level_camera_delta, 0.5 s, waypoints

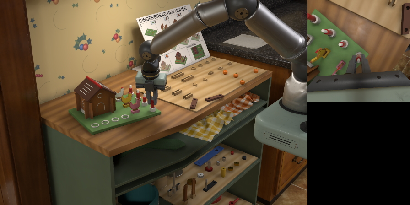R -9 691 1481, 4 98 20, 98 0 -21, 13. Base. Camera 748, 0 43 90, 100 1 0

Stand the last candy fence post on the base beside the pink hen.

R500507500501500500495 B500500500
